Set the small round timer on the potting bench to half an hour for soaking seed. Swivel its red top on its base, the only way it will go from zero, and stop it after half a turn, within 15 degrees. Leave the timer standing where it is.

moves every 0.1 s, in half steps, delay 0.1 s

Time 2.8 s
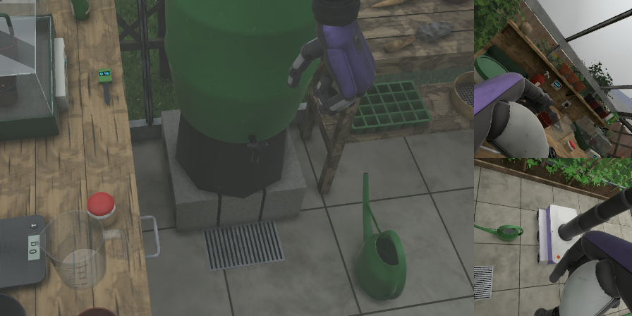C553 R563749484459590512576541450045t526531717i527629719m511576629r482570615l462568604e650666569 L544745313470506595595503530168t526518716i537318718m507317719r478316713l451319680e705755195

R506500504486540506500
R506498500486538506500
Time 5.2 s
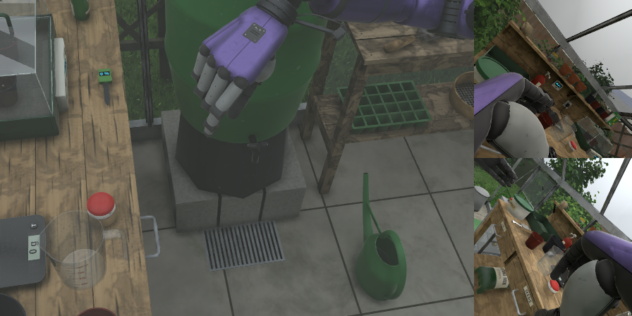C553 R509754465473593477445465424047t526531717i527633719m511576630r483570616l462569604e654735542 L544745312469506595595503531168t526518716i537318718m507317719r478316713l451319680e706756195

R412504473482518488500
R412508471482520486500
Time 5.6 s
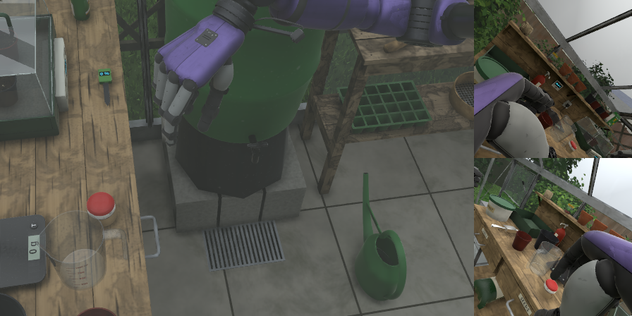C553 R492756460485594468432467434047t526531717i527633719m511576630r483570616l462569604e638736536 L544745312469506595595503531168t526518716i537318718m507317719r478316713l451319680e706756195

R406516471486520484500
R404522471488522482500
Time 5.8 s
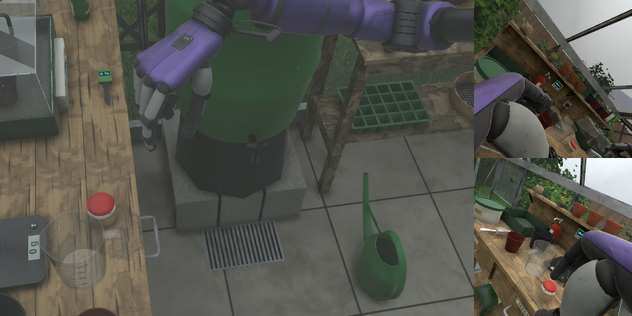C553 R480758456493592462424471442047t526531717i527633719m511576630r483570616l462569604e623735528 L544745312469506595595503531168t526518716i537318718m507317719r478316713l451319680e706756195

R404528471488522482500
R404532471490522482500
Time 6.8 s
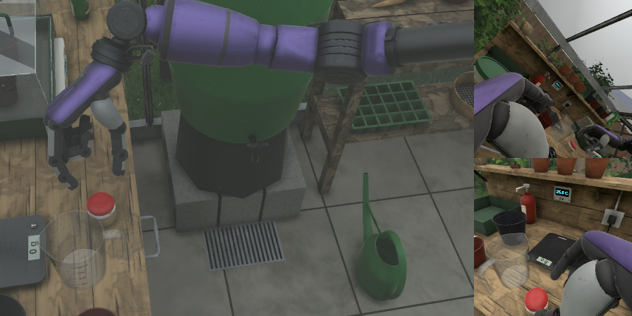C553 R444776444521585452407502463047t526531717i527633719m511576630r483570616l462569604e580722491 L544745312469506595595502531168t526518716i537318718m507317719r478316713l451319680e706755195

R504494502504504506500
R504496502
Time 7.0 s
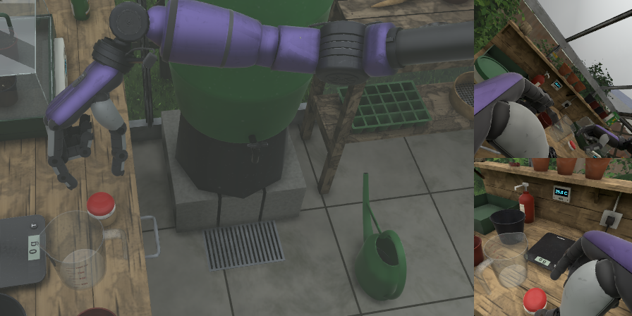C553 R443775444518587453406500465047t526531717i527633719m511576630r483570616l462569604e582724492 L544745313469506595595503530168t526518716i537318718m507317719r478316713l451319680e706755195

R508512492
R512528478 L502498502
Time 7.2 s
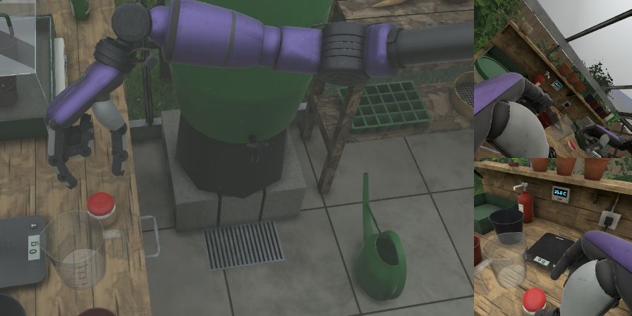C553 R444776443517587454406500465047t526531717i527633719m511576630r483570616l462569604e583725492 L544745313469506595595503530168t526518716i537318718m507317719r478316713l451319680e706755195

R516542470
R516548470t500504500
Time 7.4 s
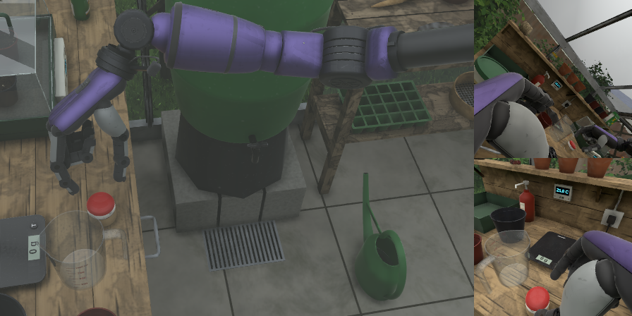C553 R445779441517587453406500465047t526531717i527633719m511576630r483570616l462569604e584726492 L544745313469506595595503530168t526518716i537318718m507317719r478316713l451319680e705755195

R512544476i500496500
R510532482
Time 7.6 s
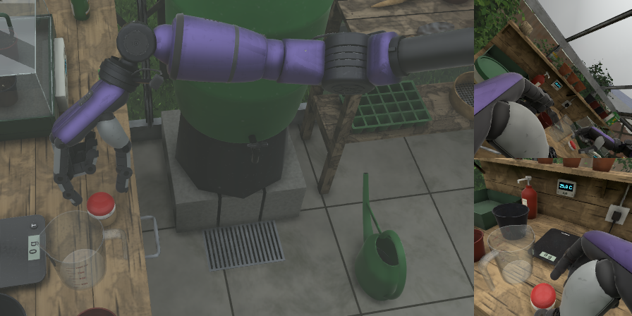C553 R446785438518587454406500465045t526533717i527633719m511576630r483570616l462569604e585729490 L544745313469506595595503530168t526518716i537318718m507317719r478316713l451319680e705755195

R508516488
Rt501504500m500500499r500500499l501500499
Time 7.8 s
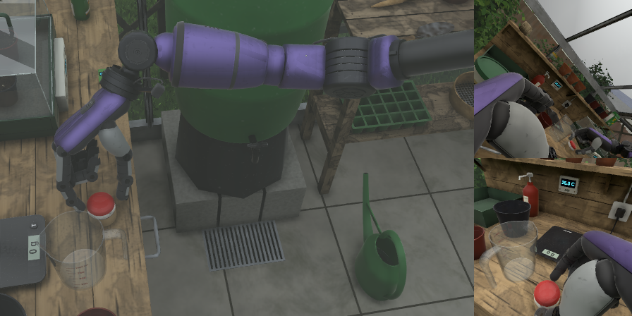C553 R447789436518587453406500465042t526535717i527630719m511576630r483570616l462569604e586731489 L544745313469506595595503530168t526518716i537318718m507317719r478316713l451319680e705755195

Rt500501500i499501500r499500500l501500500
Rt500503500i500498500 L504498502
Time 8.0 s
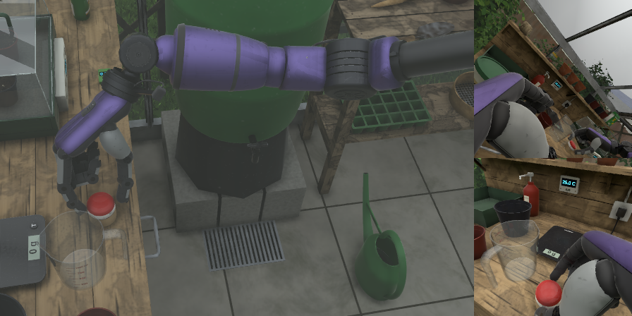C553 R447789436517587453406500465039t527537717i527629719m511576630r483570615l463569604e587732489 L544745313469506595595503530168t526518716i537318718m507317719r478316713l451319680e705755195

Rt500503500i500501500
Rt500508500i500496500m500500501
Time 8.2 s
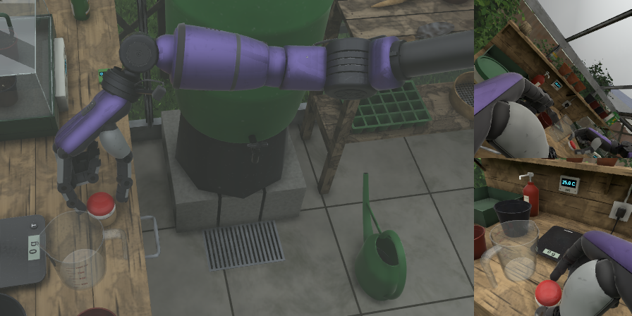C553 R447789436517587453406500465039t526537717i527629719m511576629r482570616l463569604e587732489 L544745313469506595595503530168t526518716i537318718m507317719r478316713l451319680e705755195

Rt500508500
Rt500507500
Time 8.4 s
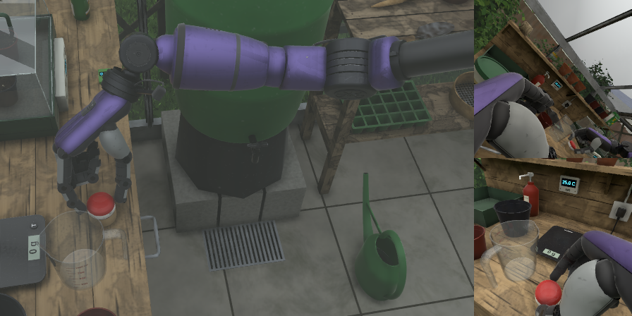C553 R447789436517587453406500465034t527542718i527628719m511576630r482570616l463569604e587732489 L544745313469506595595503530168t526518716i537318718m507317719r478316713l451319680e706755195

Rt500507499i500496500m500501499r500500499
Rt501519496i502483497m500500495r500501496l500500496
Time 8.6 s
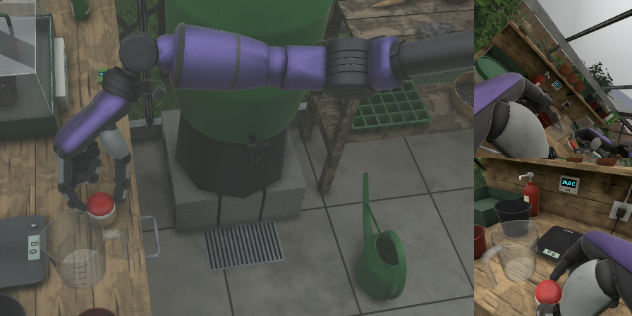C553 R447789436517587453406500465032t526544718i527628719m511576630r482570616l463569604e587732489 L544745313469506595595503530168t526518716i537318718m507317719r478316713l451319680e706755195

Rt502530492i503470493m500499494r501500495l501501495
Rt504533491i504467492m500500494r500500495
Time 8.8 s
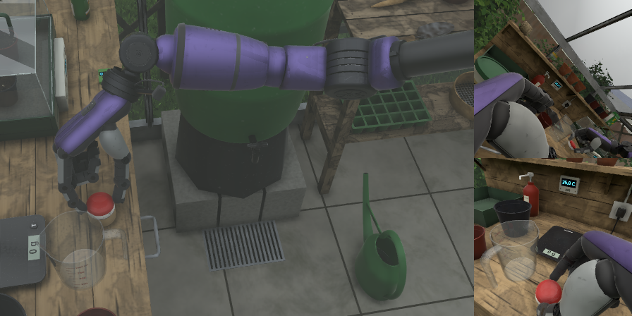C553 R447789436517587453406500465030t526546717i527627719m511576626r482571612l462569601e587732489 L544745313469506595595503530168t526518716i537318718m507317719r478316713l451319680e706755195

R502504502t504534491i504466492m500500494r500501495l502501496
R502510502m500500494r500501495l501501496
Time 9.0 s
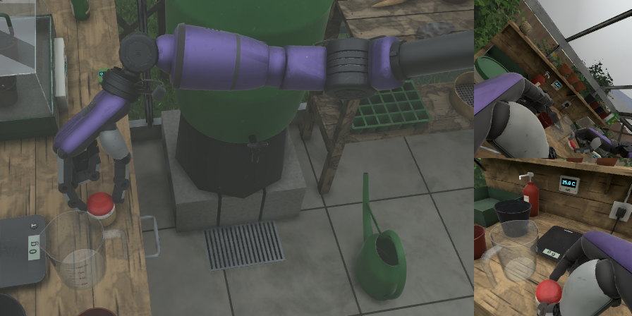C553 R447789436517587453406500465029t526546717i527626719m511576623r483570610l463570599e587732489 L544745313469506595595503530168t526518716i537318718m507317719r478316713l451319680e705755195

R504516502i503467492m500500495r500501495l501501496
R504522502m500500495r500501495l500501496
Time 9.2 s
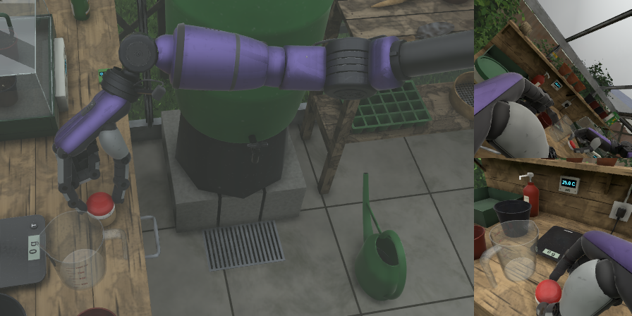C553 R447789436517587453406500465029t527545718i527626719m511576619r483571607l463570596e586731489 L544745313469506595595503530168t526518716i537318718m507317719r478316713l451319680e705755195

R504524502m500500495r500501495l500501496
Rm500501495r499501495l500501496
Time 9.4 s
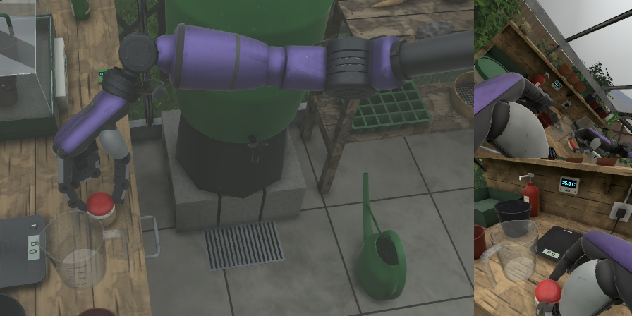C553 R447789436517586453407499464029t528545718i527626719m511576615r483572603l463571593e586731488 L544745313469506595595503530168t526518716i537318718m507317719r478316713l451319680e705755195

hold
Rt501535490i504468492m500502497r499502497l500501497
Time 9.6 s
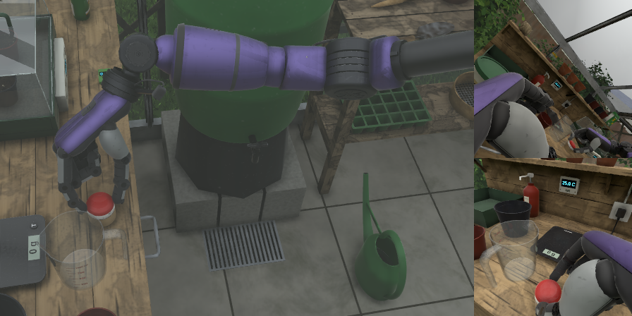C553 R447789436517586453407499464030t529545718i527626719m511577612r483572600l462572591e586731488 L544745313469506595595503530168t526518716i537318718m507317719r478316713l451319680e705755195

hold
R506524502502506498500
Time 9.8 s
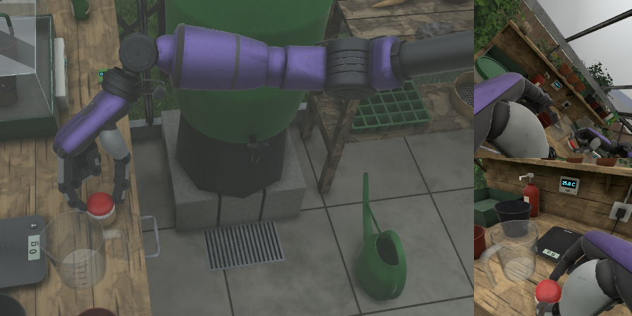C553 R446789436517586453407499465030t529545718i528626719m511578610r482573599l462573589e586731488 L544745313469506595595503530168t526518716i537318718m507317719r478316713l451319680e705755195

R506524502502514498500m500501499r500503499
R508524502500522500500
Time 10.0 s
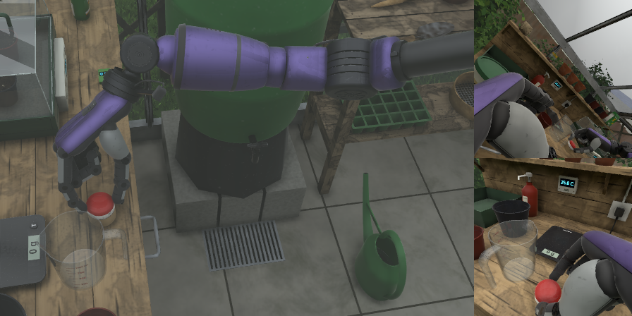C553 R446789436516587453406500467031t529545718i528626719m511578610r482573599l462573589e587732489 L544745313469506595595503530168t526518716i537318718m507317719r478316713l451319680e705755195

R510524502500528500500
R512524502500532498500
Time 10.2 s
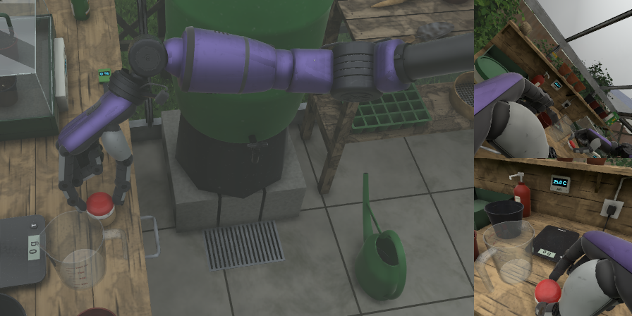C553 R447789436510587451402499478031t529545718i528626719m511579610r483576598l462573589e593738491 L544745313470505595595503530168t526518716i537318718m507317719r478316713l451319680e705755195

R512526502500536498500
R512526500500536498500
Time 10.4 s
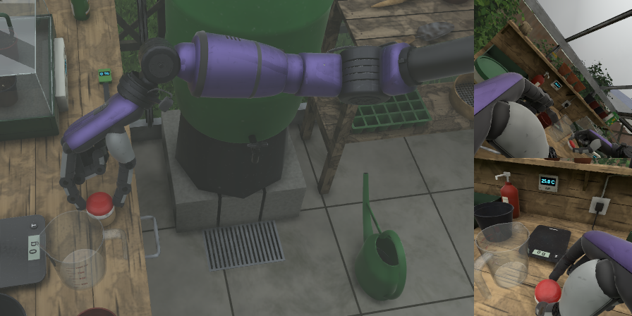C553 R447789436505587450401499488031t529545718i528626719m511579610r483576598l462573589e596740492 L544745313470505595595503530168t526518716i537318718m507317719r478316713l451319680e705755195

R512526500500536498500
R512526500500536498500
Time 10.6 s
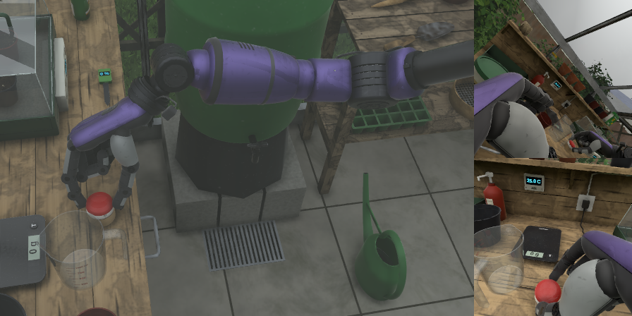C553 R447789436496586450400499506031t529545718i528626719m511579610r483576598l462573589e604747493 L544745313470505595595503530168t526518716i537318718m507317719r478316713l451319680e705755194

R512526498502534498500
R512526496502534496500
